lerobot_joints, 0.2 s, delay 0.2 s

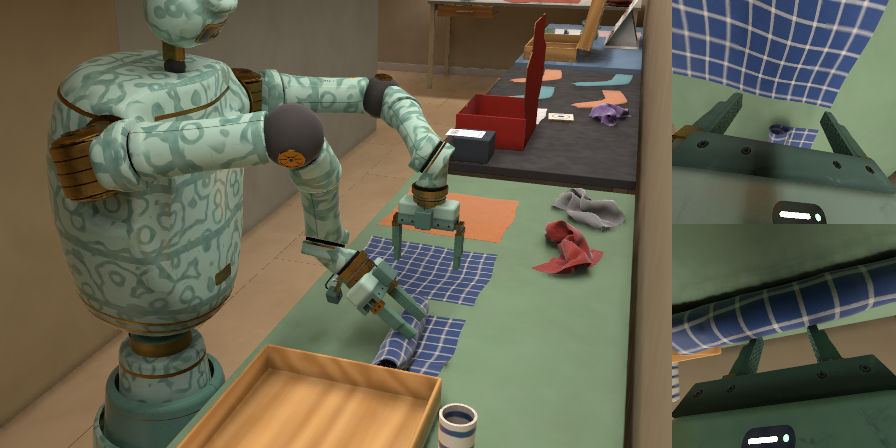R joints 114 -10 -142 104 -164 79 -59, 528 -4 852, 78 0 -62, -1 100 -1, 61. L joints 96 42 -99 100 114 -95 -4, 500 202 882, 0 0 -100, 100 -3 0, 110. Torso joints 287. Base. Camera 807 -1144 1512, -32 87 -38, 94 35 0
{"right_j1.pos": 113.7, "right_j2.pos": -9.9, "right_j3.pos": -142.2, "right_j4.pos": 104.4, "right_j5.pos": -164.1, "right_j6.pos": 78.5, "right_j7.pos": -59.1, "right_grip.pos": 55, "left_j1.pos": 96.0, "left_j2.pos": 42.0, "left_j3.pos": -99.0, "left_j4.pos": 100.4, "left_j5.pos": 114.1, "left_j6.pos": -95.2, "left_j7.pos": -4.0, "left_grip.pos": 100, "t1.pos": 287.2, "forward.pos": 0.0, "left.pos": 0.0, "turn_left.pos": 0.0}

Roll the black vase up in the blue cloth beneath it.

{"right_j1.pos": 110.6, "right_j2.pos": -8.5, "right_j3.pos": -142.7, "right_j4.pos": 96.9, "right_j5.pos": -162.8, "right_j6.pos": 72.8, "right_j7.pos": -61.4, "right_grip.pos": 55, "left_j1.pos": 95.9, "left_j2.pos": 41.9, "left_j3.pos": -99.0, "left_j4.pos": 100.3, "left_j5.pos": 114.1, "left_j6.pos": -95.2, "left_j7.pos": -4.0, "left_grip.pos": 100, "t1.pos": 287.2, "forward.pos": -0.1, "left.pos": 0.0, "turn_left.pos": 0.0}
